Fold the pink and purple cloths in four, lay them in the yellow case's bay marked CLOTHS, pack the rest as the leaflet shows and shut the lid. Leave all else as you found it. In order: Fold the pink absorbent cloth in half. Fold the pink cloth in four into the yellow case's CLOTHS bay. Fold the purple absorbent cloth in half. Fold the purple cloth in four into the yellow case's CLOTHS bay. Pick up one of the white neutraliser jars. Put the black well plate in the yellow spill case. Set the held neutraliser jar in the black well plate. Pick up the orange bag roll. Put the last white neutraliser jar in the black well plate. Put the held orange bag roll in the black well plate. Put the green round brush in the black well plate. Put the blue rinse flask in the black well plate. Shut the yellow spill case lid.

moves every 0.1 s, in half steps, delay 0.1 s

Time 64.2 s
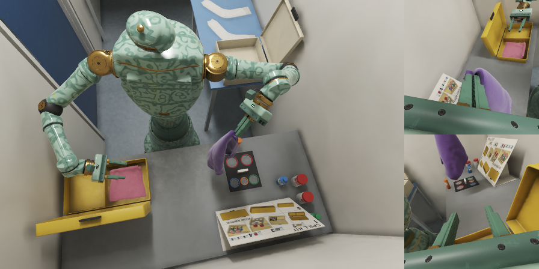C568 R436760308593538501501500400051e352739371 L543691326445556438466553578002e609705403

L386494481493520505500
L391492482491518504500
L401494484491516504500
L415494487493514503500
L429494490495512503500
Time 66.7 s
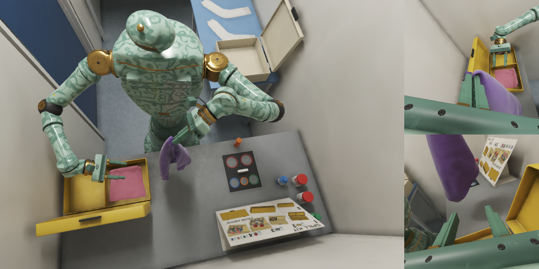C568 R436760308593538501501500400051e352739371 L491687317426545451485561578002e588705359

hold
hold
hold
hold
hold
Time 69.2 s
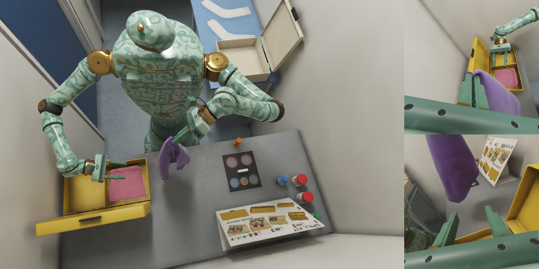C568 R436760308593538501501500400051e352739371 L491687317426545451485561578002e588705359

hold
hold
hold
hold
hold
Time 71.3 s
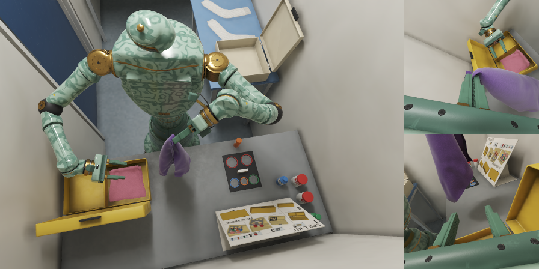C568 R436760308593538501501500400051e352739371 L491688319422546457522584550002e587709358

L500500508454538476500
L503500507451538478500
L502502509451540478500
L502502509449542477500
L502500509449540477500
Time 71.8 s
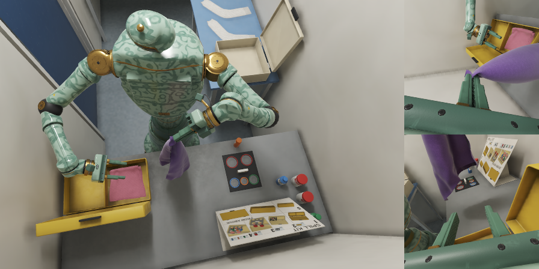C568 R436760308593538501501500400051e352739371 L492688321418546465550586497002e585714356

L500500508449540479500
L500500508449540481500
L502502509448540483500
L502502509450540486500
L500502508452538486500
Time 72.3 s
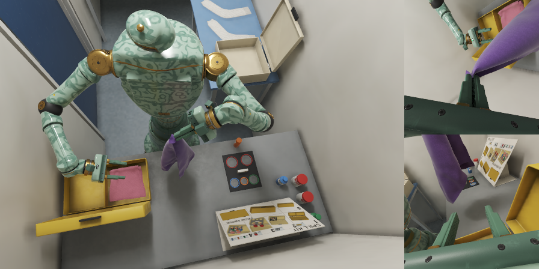C568 R436760308593538501501500400051e352739371 L492689322416547474552561440002e581719354

L501500506454536487500
L501500506455534489500
L501502506457532491500
L503502507461530492500
L503500507469526494500
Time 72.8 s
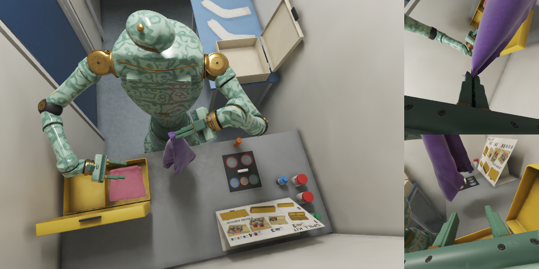C568 R436760308593538501501500400051e352739371 L493689324413547482531522408002e577724351

L501500506475520495500
L499500504480514496500
L500498502488508498500
L500498502494504499500
hold
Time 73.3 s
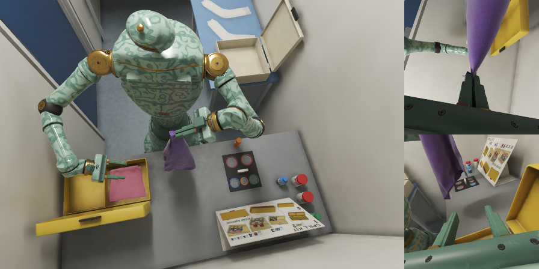C568 R436760308593538501501500400051e352739371 L493690325413547486516500401002e574726350

hold
hold
hold
hold
hold
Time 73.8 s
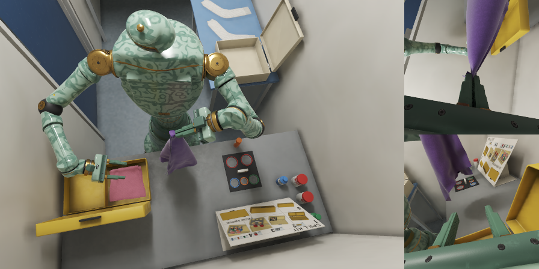C568 R436760308593538501501500400051e352739371 L493690325413547486515499401002e574726350

hold
hold
hold
hold
hold
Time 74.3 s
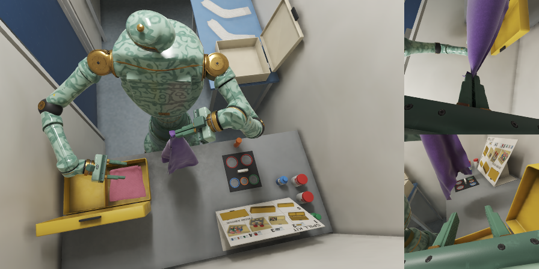C568 R436760308593538501501500400051e352739371 L493690325413547486515499401002e574726350

hold
hold
hold
hold
hold
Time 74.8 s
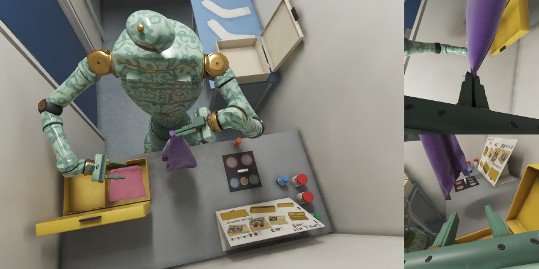C568 R436760308593538501501500400051e352739371 L493690325413547486515499401002e574726350

hold
hold
hold
hold
hold
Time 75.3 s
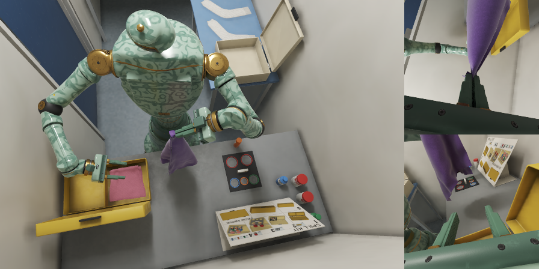C568 R436760308593538501501500400051e352739371 L493690325413547486515499401002e574726350

hold
hold
hold
hold
hold
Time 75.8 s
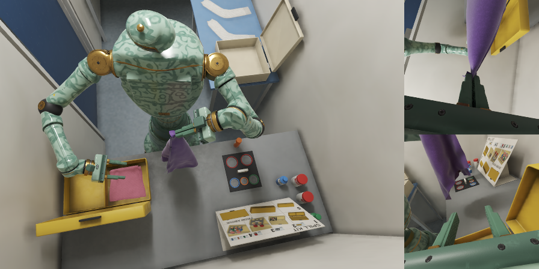C568 R436760308593538501501500400051e352739371 L493690325413547486515499401002e574726350

hold
hold
hold
hold
hold
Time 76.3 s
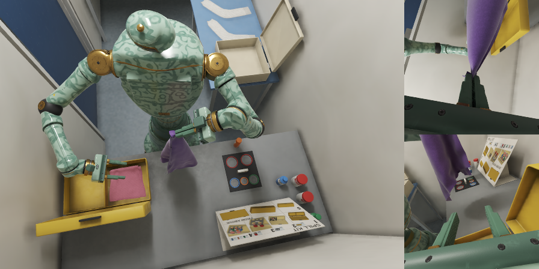C568 R436760308593538501501500400051e352739371 L493690325413547486515499401002e574726350

hold
hold
hold
hold
hold
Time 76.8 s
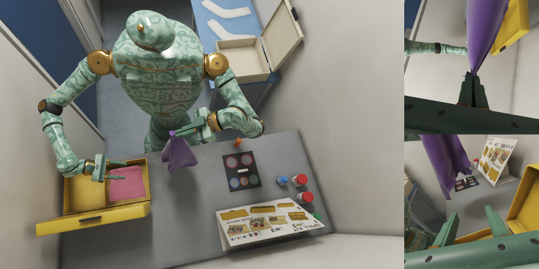C568 R436760308593538501501500400051e352739371 L493690325413547486515499401002e574726350

hold
hold
hold
hold
hold
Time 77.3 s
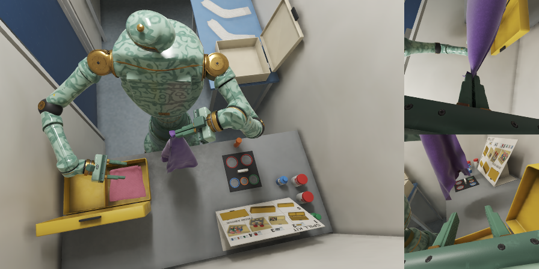C568 R436760308593538501501500400051e352739371 L493690325413547486515499401002e574726350

hold
hold
hold
hold
hold
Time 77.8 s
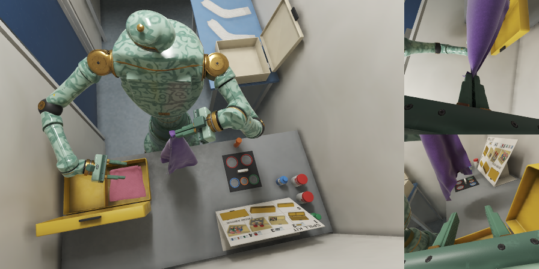C568 R436760308593538501501500400051e352739371 L493690325413547486515499401002e574726350

hold
hold
hold
hold
hold
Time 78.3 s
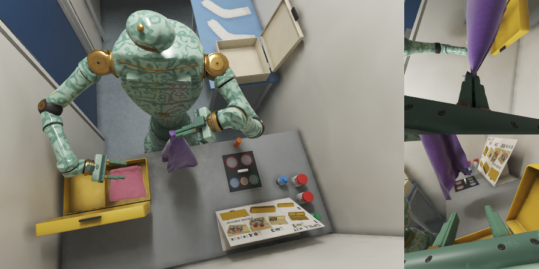C568 R436760308593538501501500400051e352739371 L493690325413547486515499401002e574726350

hold
hold
hold
hold
hold
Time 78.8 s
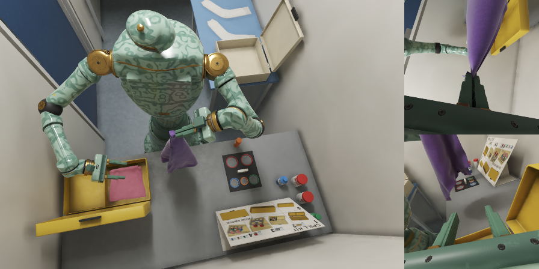C568 R436760308593538501501500400051e352739371 L493690325413547486515499401002e574726350

hold
hold
R508494500500496498491 L502500502500502500500
R518490500500488498482 L502500502500504500500
R533484501501480496500 L502500502500506500500
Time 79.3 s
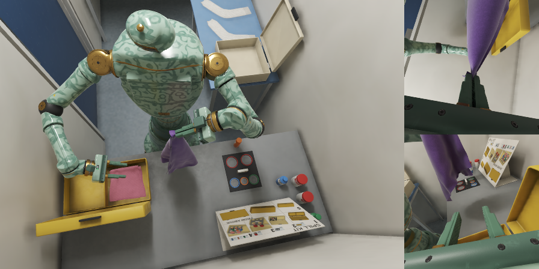C568 R436760308593537502502500400041e352739371 L493690325413547487515499401002e574726350

R543476499501474494500 L503498507500508500500
R555470499504466493500e566512436 L504498509500510500500
R563468501504460493500e588516430 L506498509500514500500
R567470501502460490500e597516436 L506500509500516500500
R564470505502462490497e607520446 L506498511500516502500
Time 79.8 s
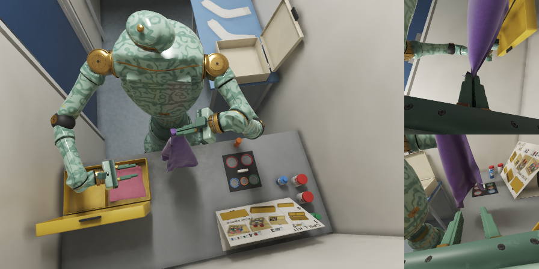C568 R451752307590530532533501406033e367742357 L494689327412547496505500400002e574726349

R555478509504470493500e601528463 L505500513500516500500
R547488512503478495500e588526477 L505498513500518500500
R536496513501486496500e559518490 L505498513500518500500e489502494
R526498511500492498500e529508496 L506500511500518500500e485506493
R516500509 L503500513500516500500e484504491
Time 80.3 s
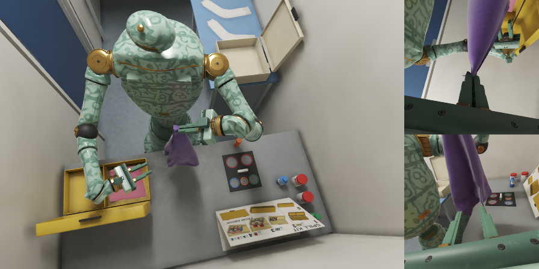C568 R464749309582524552553500415030e391747347 L496690330412546509489500401002e572726348

R511500506 L502498511500514500500e487502493
R507500506 L502498509500512500500e495500497
L502500509500510500500e498498498
L503500507e498498498
L502498502498504500500
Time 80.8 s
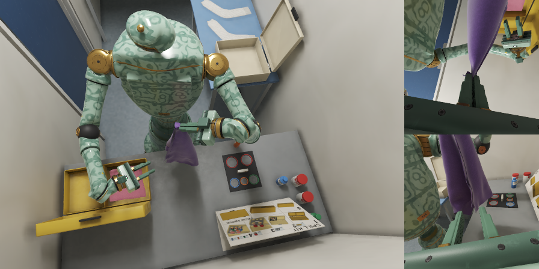C568 R466749311582524552554500416030e393748347 L497690332414546519478500402002e570727347

hold
L500500502
hold
hold
hold
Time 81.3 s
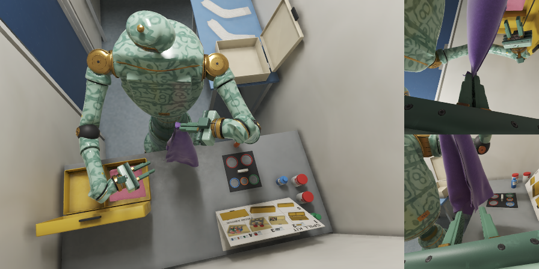C568 R466749311582524552554500416030e393748347 L497690332414547520477499403002e570727347

hold
L499498504
hold
hold
hold
hold
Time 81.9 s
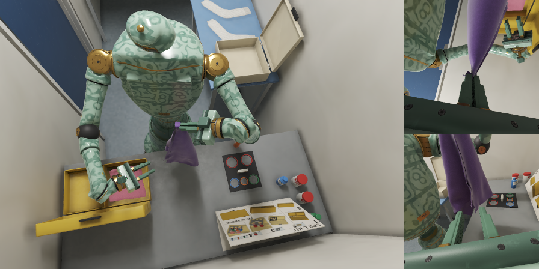C568 R466749311582524552554500416030e393748347 L497690332414547520477499403002e570727347

hold
hold
hold
R509502506
R520504514498500500500
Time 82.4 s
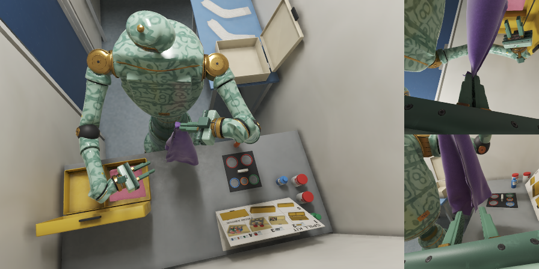C568 R466749311582524552554500416030e393748347 L497690332414547520477499403002e570727347

R530506522498500502500
R538508526497502504500
R538508526497502504500
R534508523
R529508520
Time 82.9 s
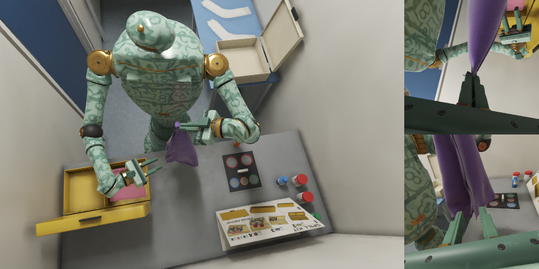C568 R473751315582526551553500415030e395753350 L497690332414547520477499403002e570727347

R525508517500500500493
R518504512
R513502509
R505502505
hold
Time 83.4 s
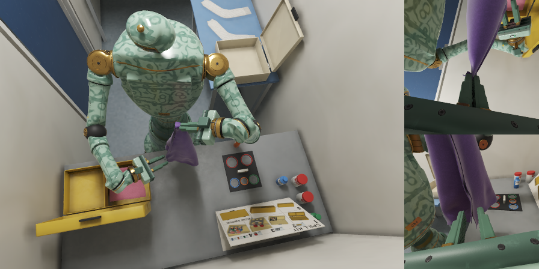C568 R480753320582527551553500415023e397756351 L497690332414547520477499403002e570727347

hold
R500500500500500500478
hold
R500498502
hold
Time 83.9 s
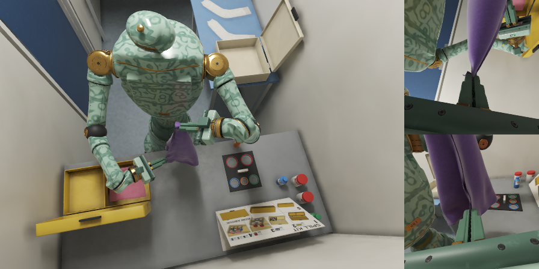C568 R480753320582527551553500415002e398756351 L497690332414547520477499403002e570727347

hold
hold
hold
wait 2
R498498498499500504500 L509504498507492497500
R495496493496502509500 L517510495511482496500
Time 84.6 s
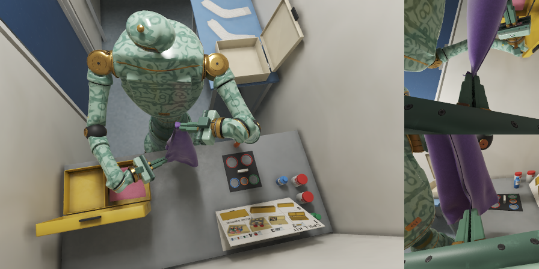C568 R480753320582527551553500415002e398756351 L497690332414547520478500403002e570727347

R493494486495504515500 L531518490520468494500
R489490482492504521500 L542526486526458491500
R489488482491506525500 L546532483530450492500
R490486480491506525500 L547534481534446495500
R490486478493506525500 L547536479533444499500
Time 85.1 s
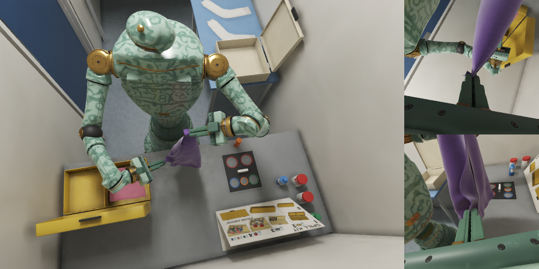C568 R478751316578542547550503414002e395749347 L505695329413550502509519402002e581729355

R492486478492508527500 L547536479533446501500
R494484480490508527500 L545538479532446504500
R494482480489508524500 L543540480531444506500
R494482480489508524500 L541540480529444510500
R496482481491508525500 L541540478528444512500
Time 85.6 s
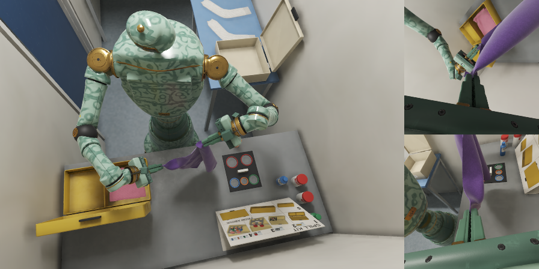C568 R476747309567565536542507410002e395738342 L519707322419551471556550434002e594733372

R498482481491508525500 L541540478527446516500e526516562
R498480481491508525500 L541540480527446520500e519520559
R498480481489510524500 L539540479524446523500
R498480481489510524500 L537542477523446525500
R500478482489510522500 L535544477521446527500
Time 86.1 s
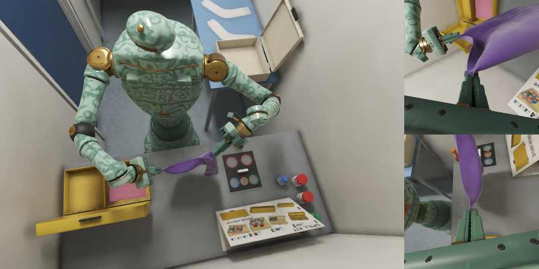C568 R475742304552582524533507406002e397725337 L530718316432548445566573483002e601738389

R502476482489510524500 L535544477521446529500e494540542
R502476482489510524500 L535546477518446534500
R502476482487510522500 L533546476515448536500
R503476484487510522500 L531546476513452535500
R505476487490508520500 L527542477510456533500
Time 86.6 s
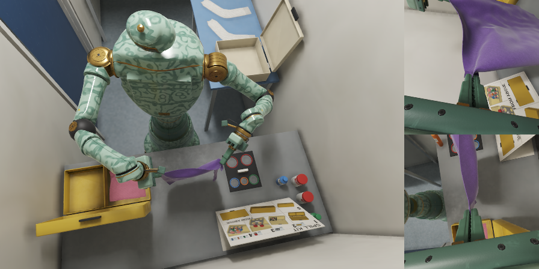C568 R475736299535593511523503403002e403712335 L540731309451541424538589524002e598749400

R504480489491506514500 L522532484507466526500e465552513
R502486492494504509500 L515522489505478517500
R498492498497502504500 L505510495502490509500
hold
L500498502500498500500
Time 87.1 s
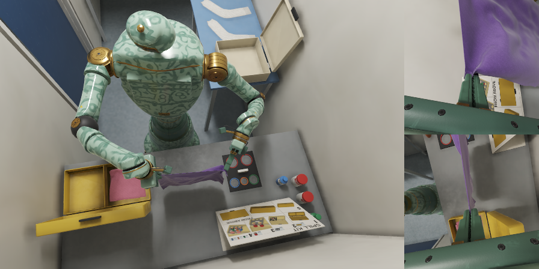C568 R476732296525597505519500402002e408705335 L544738306461537416515593534002e591760404

hold
hold
L500500500
hold
hold
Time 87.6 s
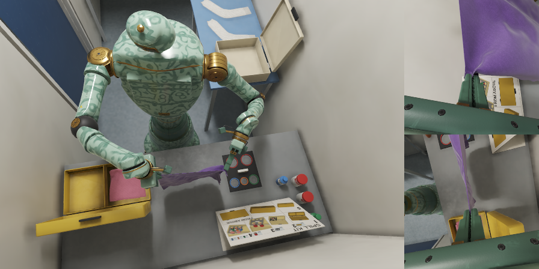C568 R476732296525597505519500402002e408705335 L544738306462538416515593534002e590760404

hold
hold
hold
hold
hold
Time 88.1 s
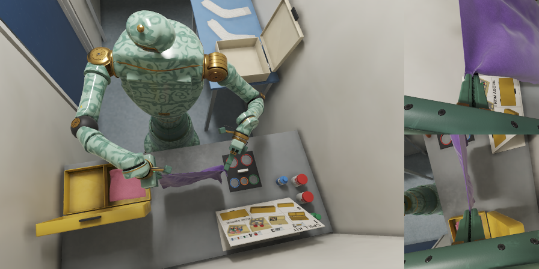C568 R476732296525597505519500402002e408705335 L544738305462538416515593534002e590761404

hold
hold
hold
hold
hold
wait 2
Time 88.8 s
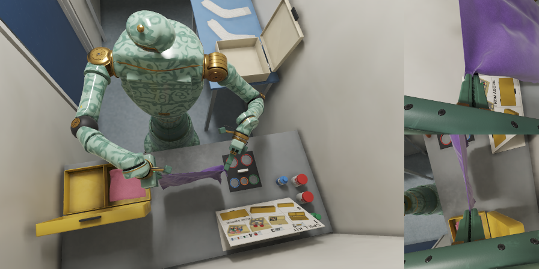C568 R476732296525597505519500402002e408705335 L544738306462538416515593534002e590761404

hold
hold
hold
R501504496 L501504496
R502512488 L502510488
R506520481 L504520480
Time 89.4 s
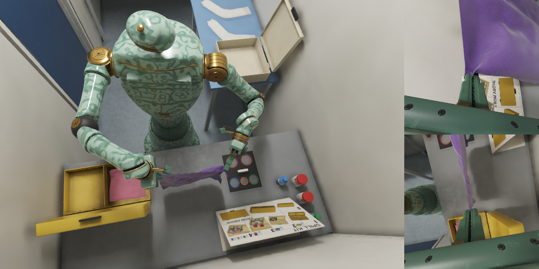C568 R476733296525597505519500402002e408705335 L544738305462538416515593534002e590761404

R507528475500502502500 L503528474
R504534478 L502534478500500500500
R502538488 L500540488504502499500
R500542502 L499544504508504502500e489514516
R497546516 L496546518510504502500
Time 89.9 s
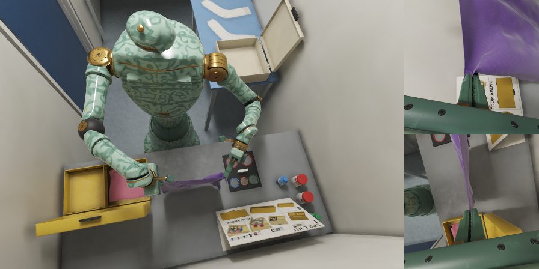C568 R477741291524597505518500402002e413709335 L545746300461539416515592535002e587764403

R495546524 L495548524510504502500
R495548525500500498500 L495548525512504502500
R494548531 L494546531513506505500
R492546539 L492546539516506503500e503498533
R490544547 L490546547520508504500e507494534
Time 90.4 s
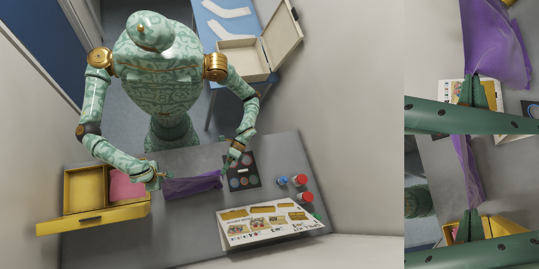C568 R476755298525597504518500402002e406719335 L543761307456546423515588545002e586766411

R490542551 L489544553522508504500e514486533
R489542553 L491542553524510505500e516482532
R489542555 L491542555524510505500
R490542557e472538517 L488544557524510503500
R491542555e476540518 L489542555524508503500
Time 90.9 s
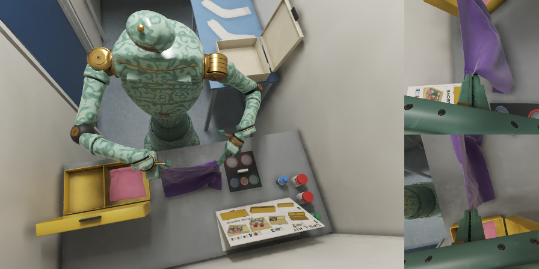C568 R473767312525597504518500402002e396729339 L541773321448559438516578561002e589763420

R490540551 L492540551522508504500
R490536547 L492536549520508504500
R492528537 L492528537516506503500
R495518524 L495516524510504502500
R496508511 L498508512
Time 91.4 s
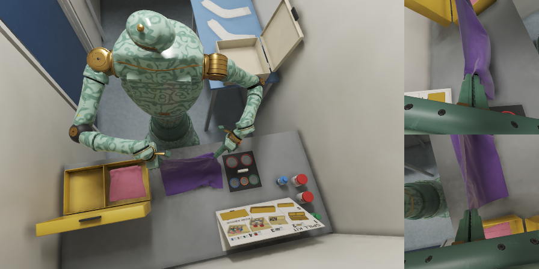C568 R471776324525597505518500402002e390738343 L538782332443566451517568571002e591759427

R499502504 L499502504502502498500
hold
hold
hold
hold
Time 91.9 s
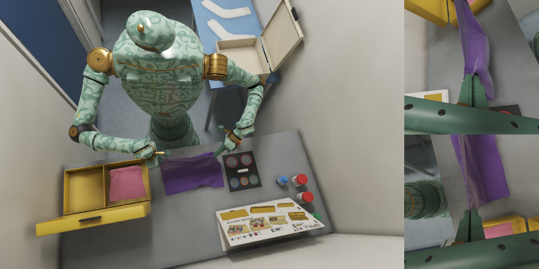C568 R471777325525597505518500402002e390738343 L538783334442567454519566573002e592758427

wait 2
R499506504 L499502506504500501500
R498516508 L499506514508502500500
R496530511 L497512524513504498500
R497540514 L496518532517504497500
R497546514 L496524528517504495500
R498546508 L498530518514504493500e506496491
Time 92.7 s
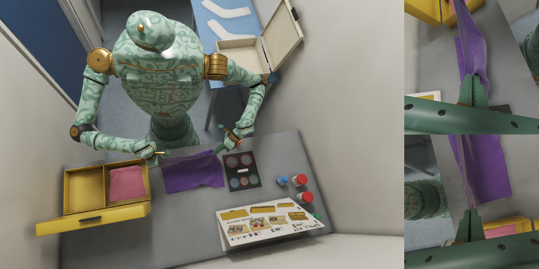C568 R471784327525597505519500402002e389742345 L538786338442571461521559578002e594755427

R500546498 L499538504508500489500e496510489
R503546486 L502542488501496486500e488520487
R506544473 L506544473495496483500e481528482
R506544458 L508544461493496482500
R508544451 L510544453491494484500
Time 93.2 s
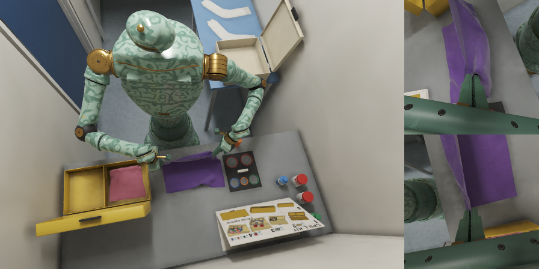C568 R471796325525597505519501402002e391750349 L538796337450579465526553581002e592758424

R508544449 L510544449489492483500
R510544451 L510544449488492481500
R510544453 L510542453488494481500
R507542455 L509542457487494483500e456540487
R506542458 L508542459489492483500
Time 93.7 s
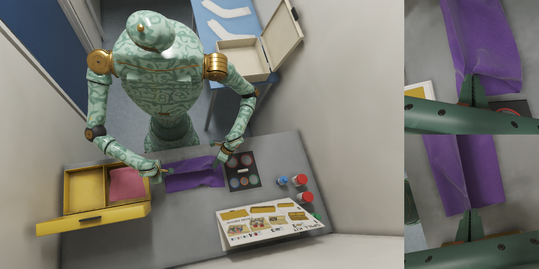C568 R474809312525597506519501402002e400753349 L540808324465582455531556577002e584767417

R508538461 L508538463491494486500
R508532461 L508532463492496490500
R508528463 L510528463
R507522467 L509524467498498498500
R506516473 L507516475
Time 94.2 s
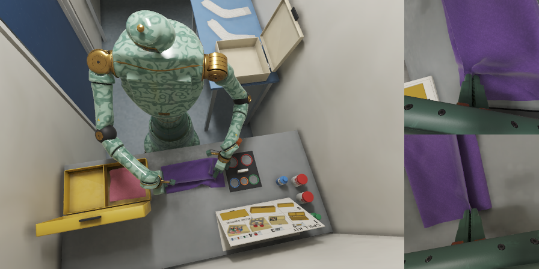C568 R475819301525597505519501402002e411754349 L542818313475582448533558575002e576774412

R502508482 L503510484
R500502492
hold
L500498500
hold
